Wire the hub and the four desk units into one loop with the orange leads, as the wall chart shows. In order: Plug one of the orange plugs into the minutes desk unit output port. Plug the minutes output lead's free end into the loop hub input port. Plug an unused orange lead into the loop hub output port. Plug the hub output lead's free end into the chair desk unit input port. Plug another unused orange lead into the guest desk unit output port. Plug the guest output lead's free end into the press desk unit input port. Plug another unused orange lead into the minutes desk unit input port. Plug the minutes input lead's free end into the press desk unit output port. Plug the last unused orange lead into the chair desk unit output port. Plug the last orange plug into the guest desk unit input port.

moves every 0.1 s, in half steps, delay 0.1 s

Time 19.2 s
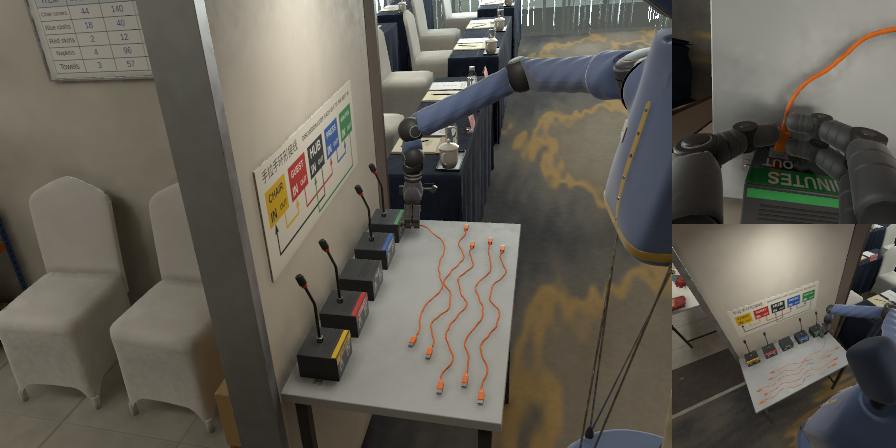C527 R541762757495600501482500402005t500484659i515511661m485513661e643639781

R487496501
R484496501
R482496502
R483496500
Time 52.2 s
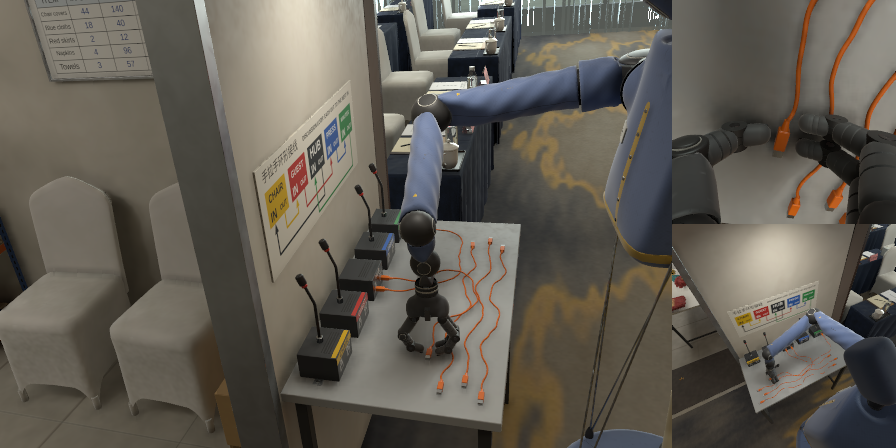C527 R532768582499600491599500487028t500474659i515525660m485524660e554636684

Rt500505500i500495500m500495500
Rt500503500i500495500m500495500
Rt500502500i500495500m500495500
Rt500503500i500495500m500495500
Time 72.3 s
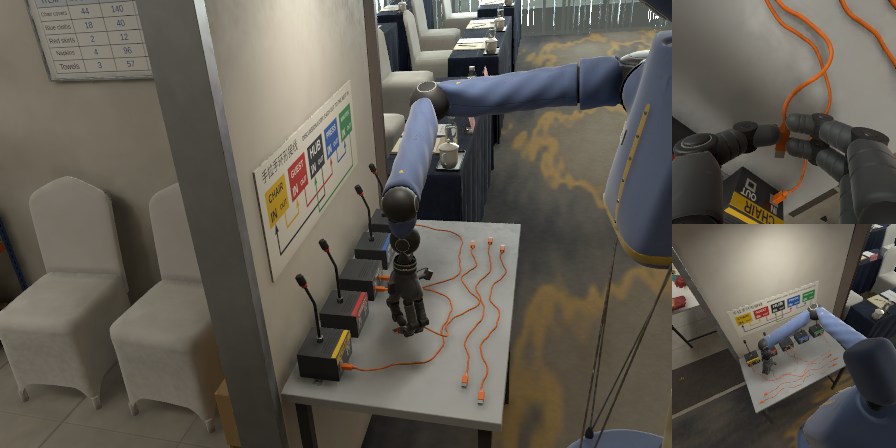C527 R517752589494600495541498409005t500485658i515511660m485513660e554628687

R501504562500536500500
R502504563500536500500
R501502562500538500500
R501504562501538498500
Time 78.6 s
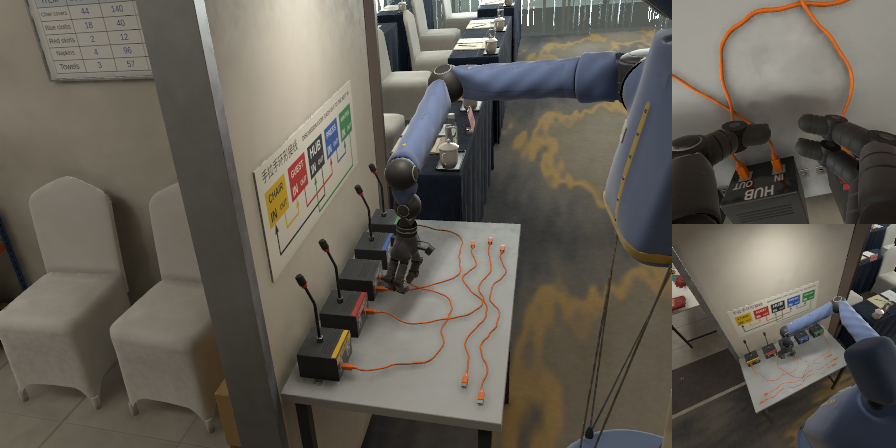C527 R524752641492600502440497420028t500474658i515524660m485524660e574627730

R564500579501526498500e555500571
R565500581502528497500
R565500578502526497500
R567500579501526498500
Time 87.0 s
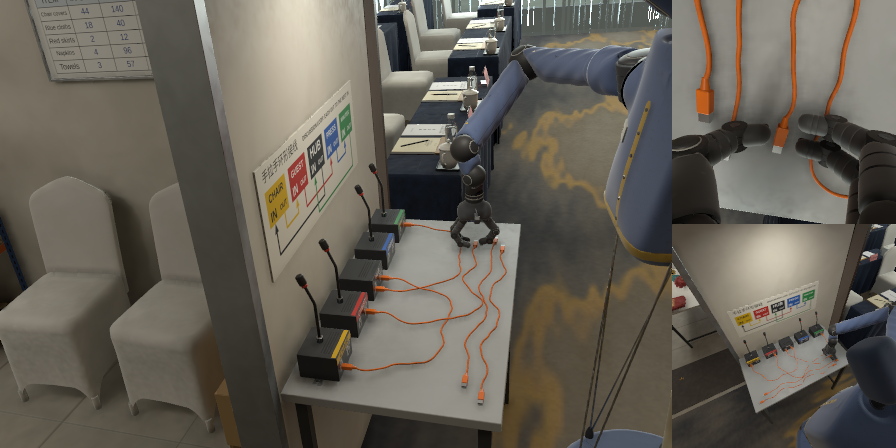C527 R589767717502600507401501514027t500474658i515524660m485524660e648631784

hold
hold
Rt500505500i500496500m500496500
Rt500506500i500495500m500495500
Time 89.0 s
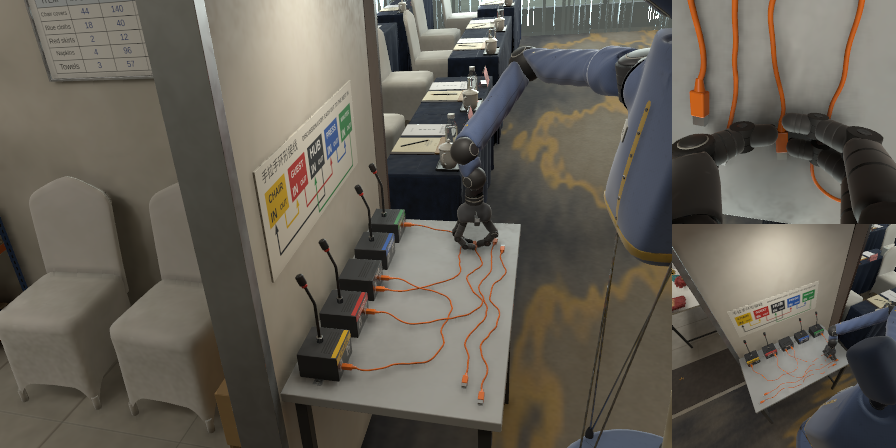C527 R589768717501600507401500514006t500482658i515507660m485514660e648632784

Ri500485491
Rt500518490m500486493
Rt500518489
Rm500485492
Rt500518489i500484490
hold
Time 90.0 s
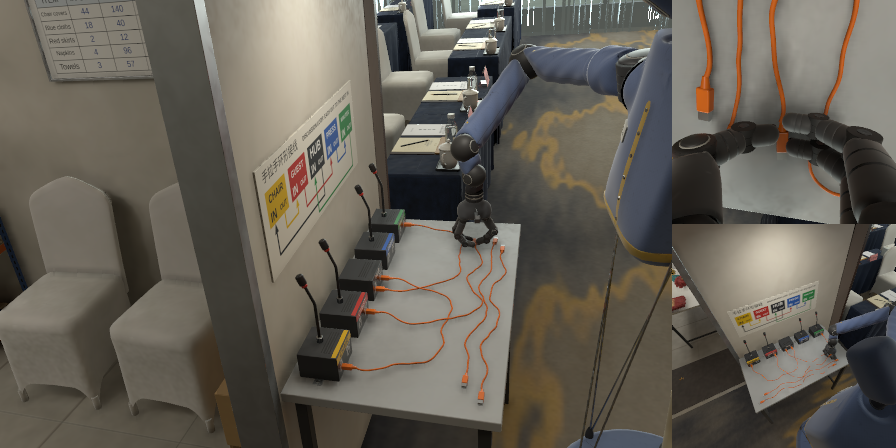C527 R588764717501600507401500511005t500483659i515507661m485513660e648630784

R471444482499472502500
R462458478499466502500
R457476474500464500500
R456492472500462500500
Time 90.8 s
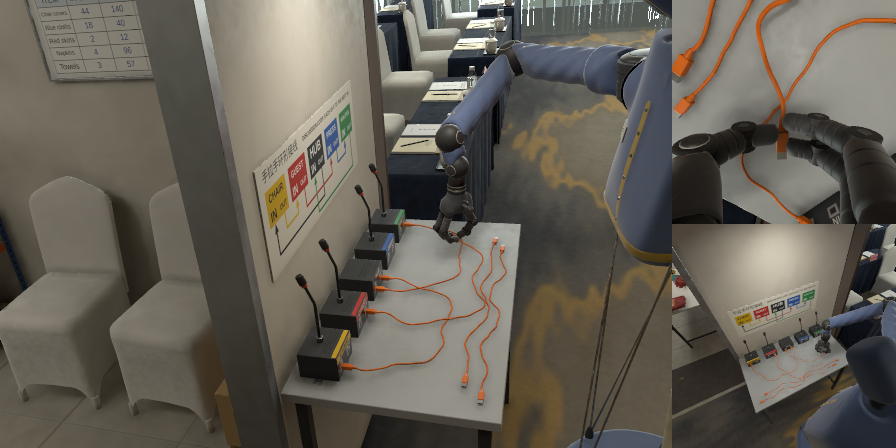C527 R570754708497600504408499461005t500483659i515507661m485513660e636625780

R456498472497464500500e466500483
R455498470497464500500
R455496470499464502500
R455498470499462502500
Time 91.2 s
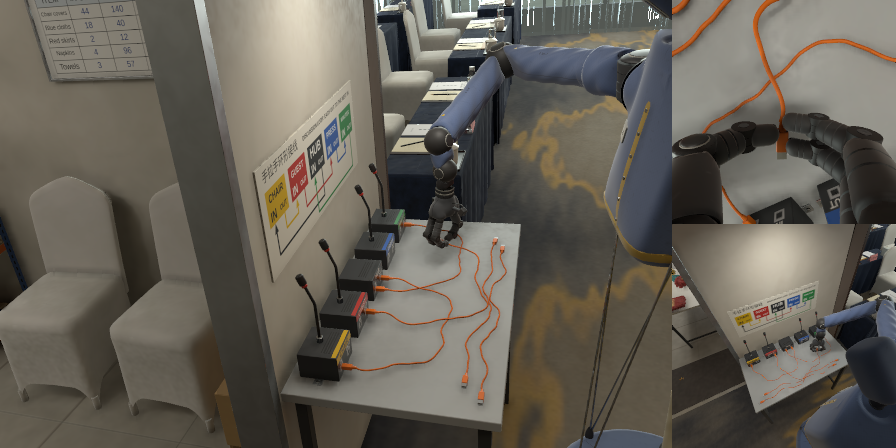C527 R559754702496600502423498436005t500483659i515507661m485513660e627625776

R455498470498462499500
R455498470498464499500
R455498470497464500500
R454500472499464502500e463496476
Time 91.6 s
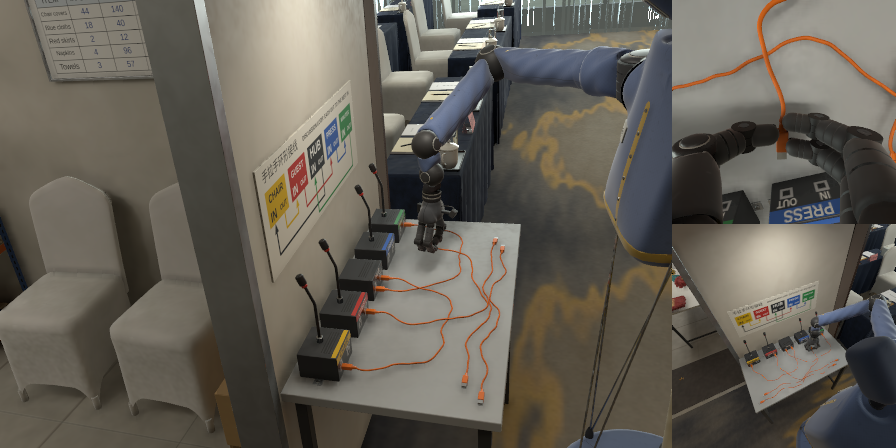C527 R548755696497600500444498417005t500483659i515507661m485513660e617625771

R449512479500468500500
R443526487500476500500
R446532496499484502500
R453528504499490502500
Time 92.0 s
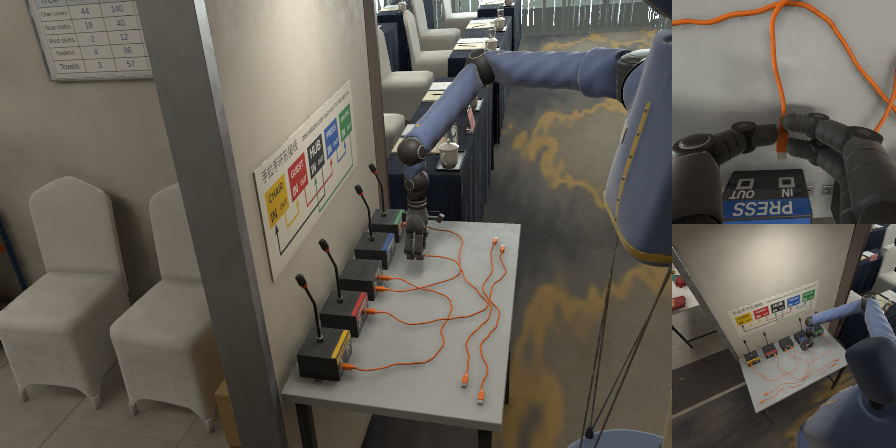C527 R536759693497600498464497407005t500483659i515507661m485513660e607626764

R461514507
R468502507
R480496503e490500490
Re495494497
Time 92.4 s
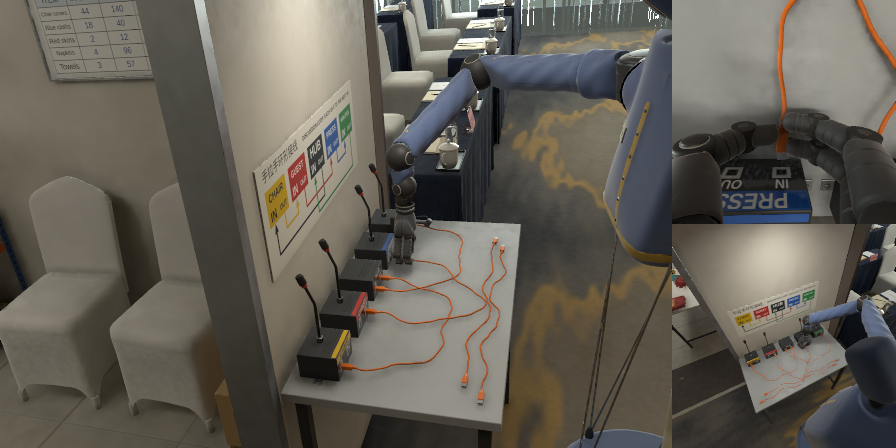C527 R528763695497600498467497406005t500483659i515507661m485513660e603628761

R501498498500498500500
hold
R500494497
hold
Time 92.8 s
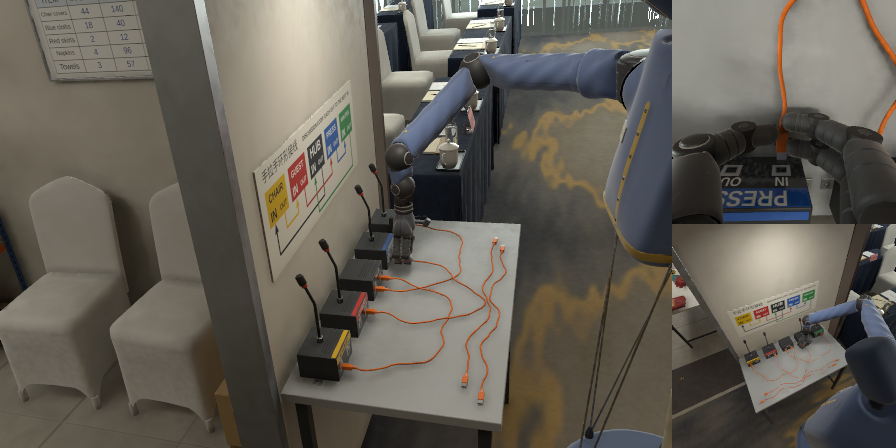C527 R527762695497600497467497406005t500483659i515507661m485513660e602627760

R498496499
R489496502
R480494503
R480496503
R485496504
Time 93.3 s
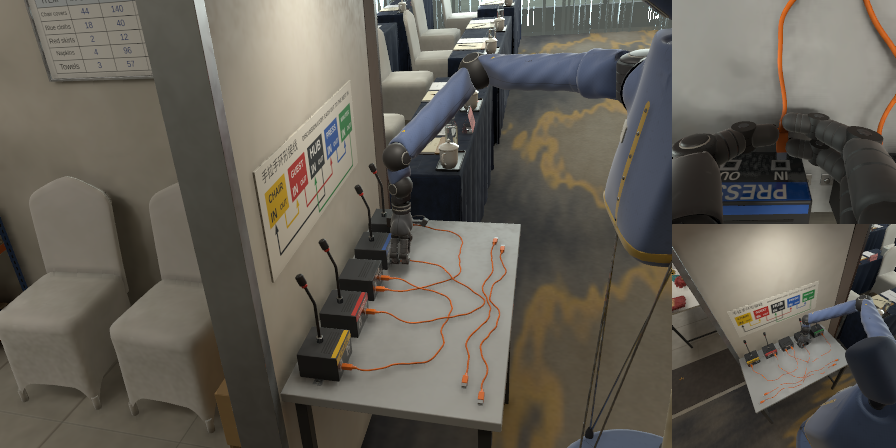C527 R525762696497600497467497406005t500483659i515507661m485513660e601627759

R488496504
R490496503
hold
hold
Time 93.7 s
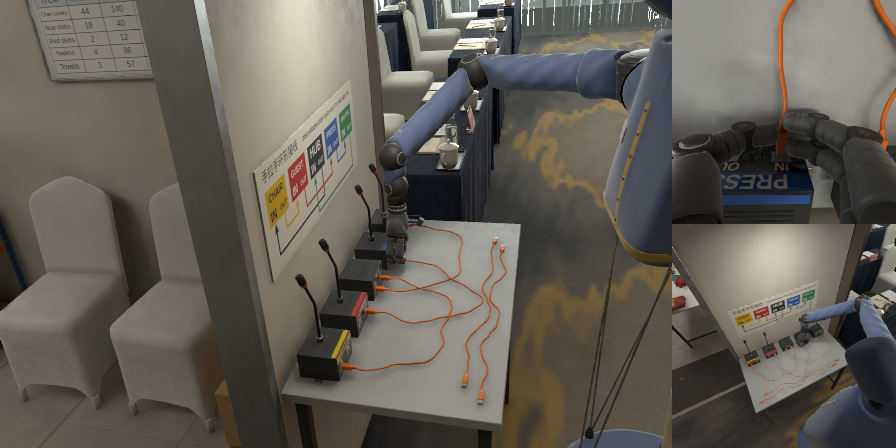C527 R522762697498600497467497406005t500483659i515508661m485513660e600627759

R489498502502492501500
R484496506502486501500
R482496505500490500500
R480496503
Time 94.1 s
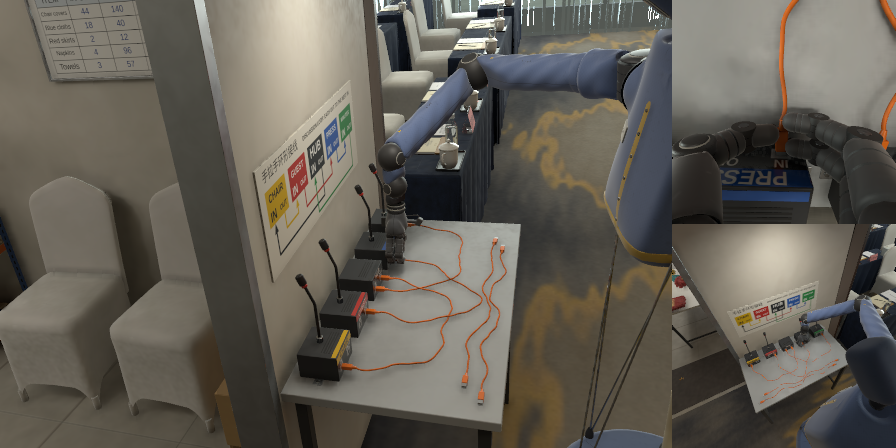C527 R521762697498600498471497404004t500483659i515508661m485513659e599627758

hold
hold
R493496500
R497496498
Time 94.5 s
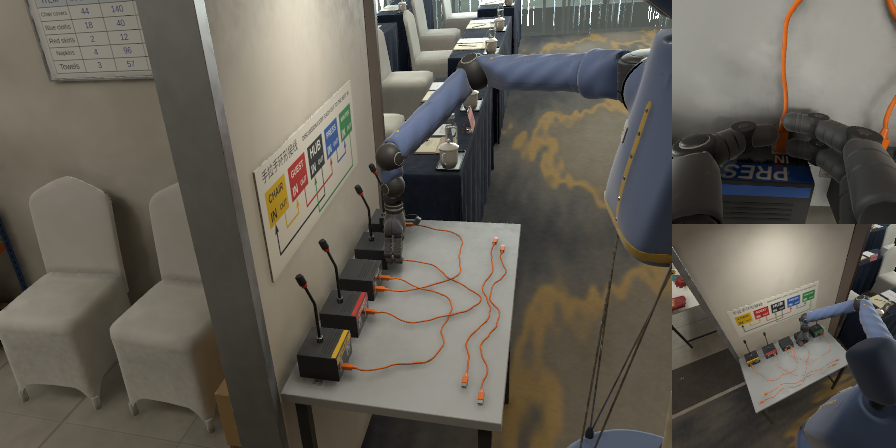C527 R520762698498600497474497403004t500483659i515508661m485512659e599627758

R501496498
R502496497
R505496496
hold
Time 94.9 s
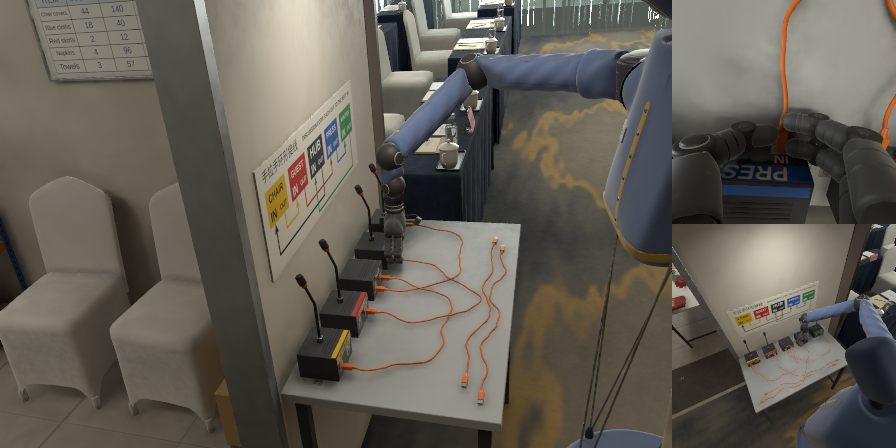C527 R520762697497600497474497404004t500483659i515508661m485512659e599627758

hold
Rt500517489i500485490m500487493
R502496497t500510494i500495495m500494497
Rt500501499i500506498m500502500
Rt500498500i500509499m500505501
Ri500509500m500505501
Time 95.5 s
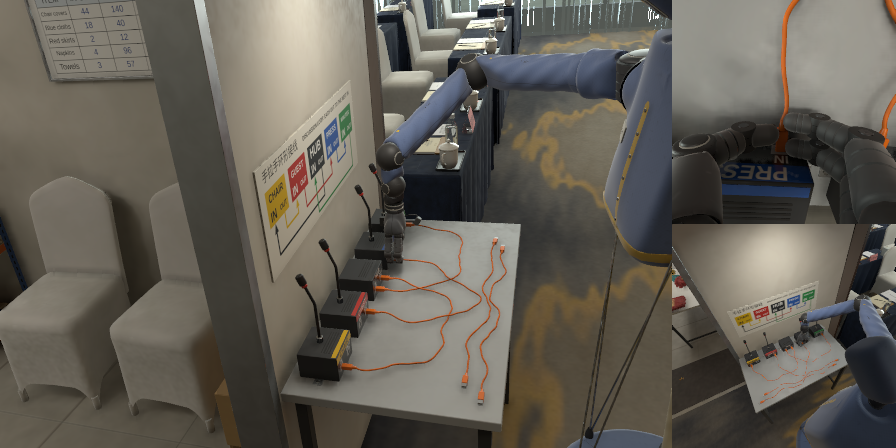C527 R520762697498600497474497404006t500483659i515510661m485513660e599627758

Rt500498500i500506500m500505501
Ri500502500m500502500
hold
R507486497t500493500i500507500m500506500
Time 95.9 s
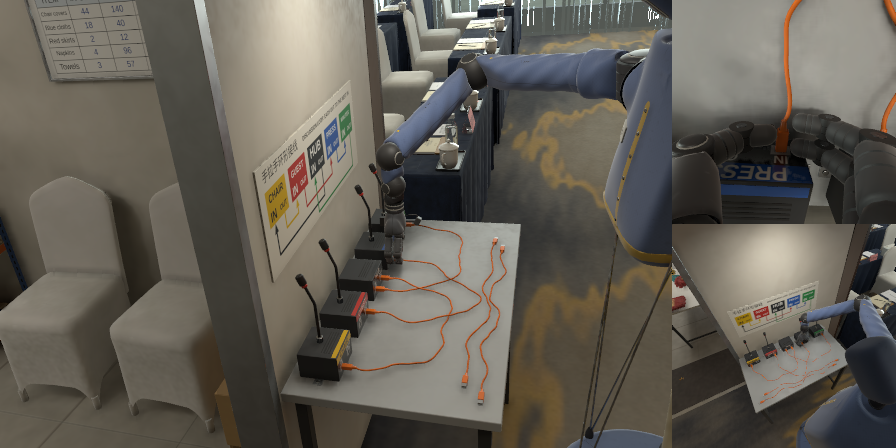C527 R520762697498600497474497403015t500481659i515518660m485518660e599627758

R512470496m500506500
R524462497502508501500
R541466497502518501500i500502500e527484524
R556470498502528501500
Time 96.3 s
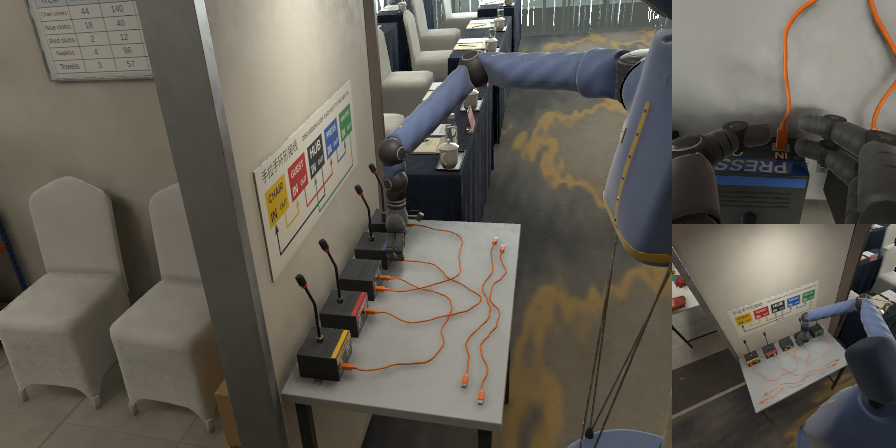C527 R523757697497600498472497404027t500474659i515524660m485524660e602625760

R565474502500534500500
R571482506500536500500
R574490513501536498500
R575494519503536500500e549500532
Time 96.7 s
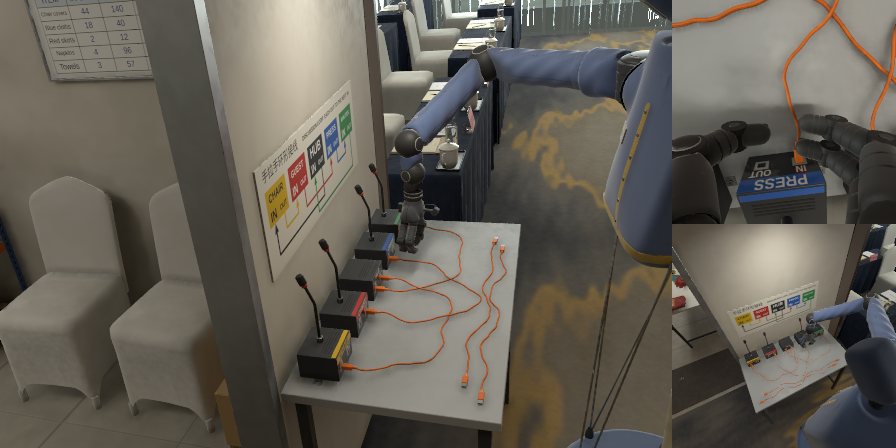C527 R536752698495600499449497414028t500474659i515525660m485524660e611623767

R577498523503536500500e553502533
R579500524501538498500e557506533
R579502527500538500500e563504535
R579500527502536501500
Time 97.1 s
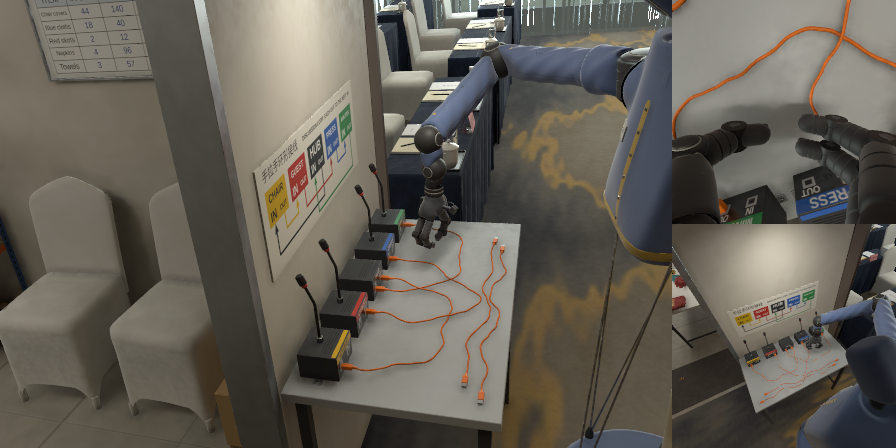C527 R554752702495600502427498432028t500474659i515525660m485524660e623624774

R579500527503536500500
R578500528501538498500
R579500527501538498500
R578500525502536497500
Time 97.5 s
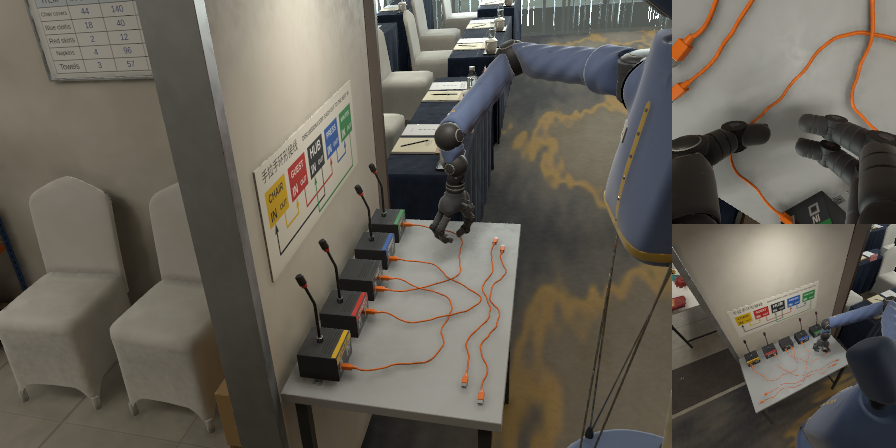C527 R571753709496600504410498456028t500474659i515525660m485524660e638625781

R578500525502536497500e559500520
R579502527503536500500e568498521
R579502527503538500500e573500522
R575500526501536498500e571498518
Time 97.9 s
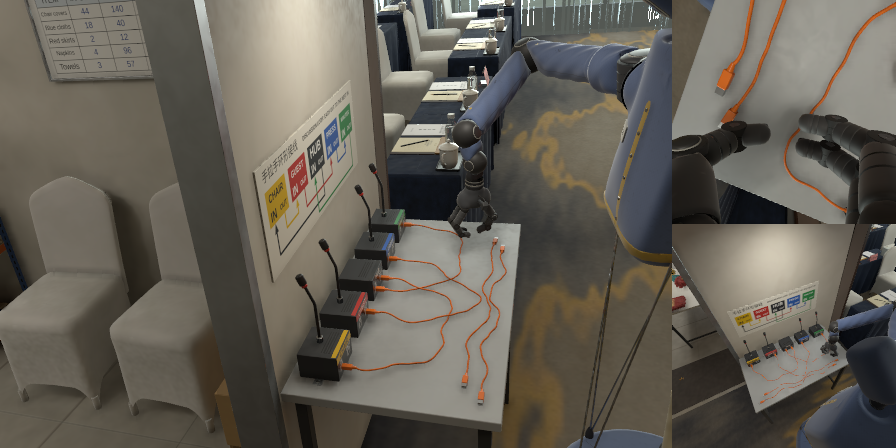C527 R586753714498600506402499479028t500474659i515525660m485524660e652625786

R571500524501534498500
R559500520501528498500
R541500512501518498500
R521498505501510498500
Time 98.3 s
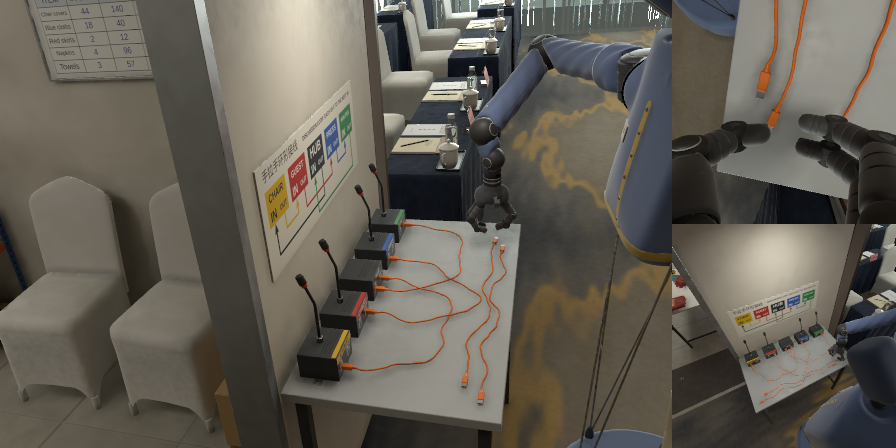C527 R604754720500600507400499508028t500474659i515525660m485524660e667625789

R509498501
hold
R502496497
R502496497
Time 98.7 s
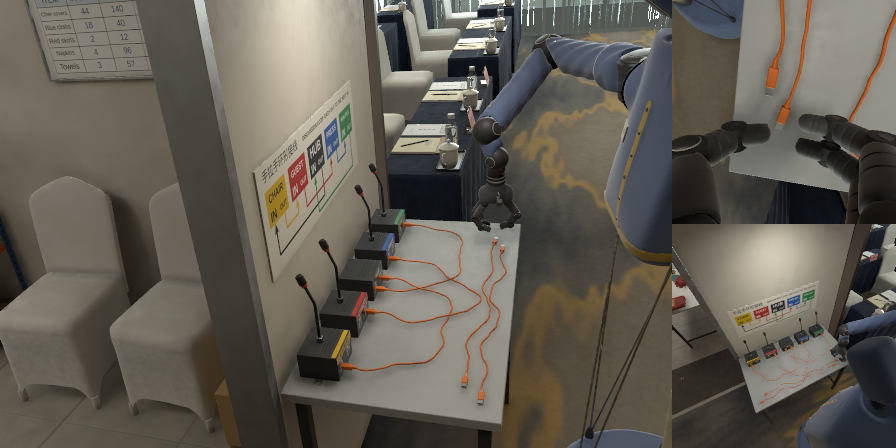C527 R607755721501600508401500513028t500474659i515525660m485524660e669625789

R501504496500502500500
R499520494500508500500
R499532492500510500500
R497540490500512500500
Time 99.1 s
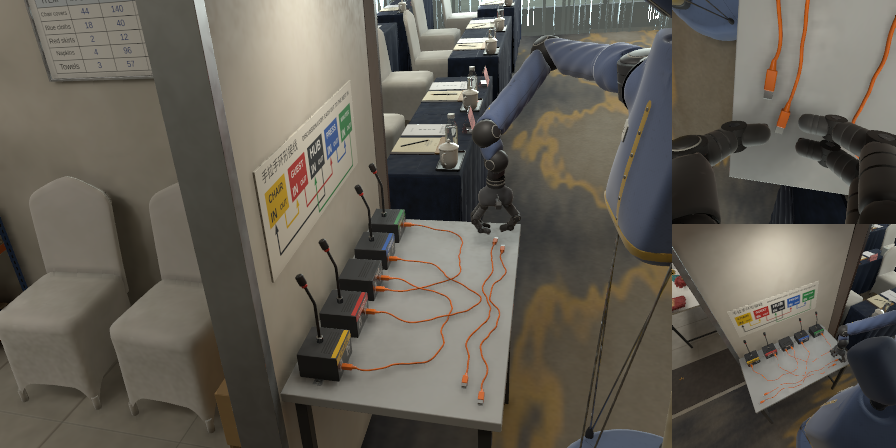C527 R607758720501600507401500517028t500474659i515525660m485524660e668626789

R496538492502510501500
R501532496
R502524497
R502516497500500500500
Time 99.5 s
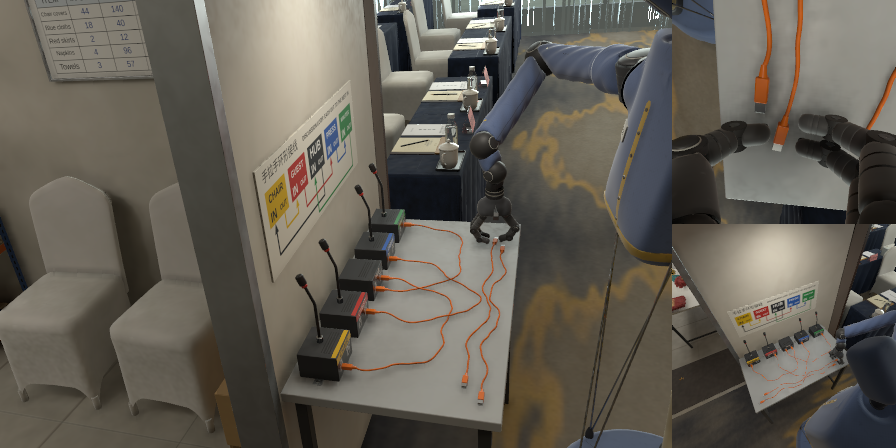C527 R606766720502600508402500522028t500474659i515525660m485524660e663630788

R500508497e499498502
hold
hold
hold
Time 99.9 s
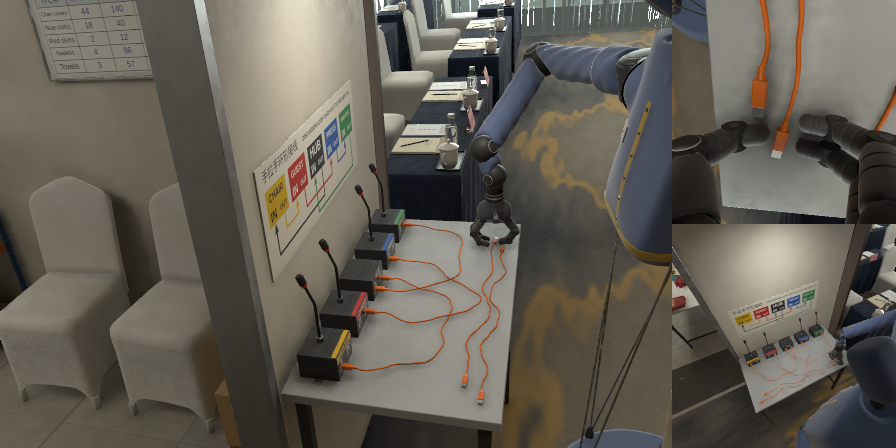C527 R606768719502600508402500522028t500474659i515525660m485524660e661630787

Rt500506500i500495500m500495500
hold
Rt500505500i500495500m500495500
Rt500503500i500495500m500495500
Rt500502500i500495500m500495500
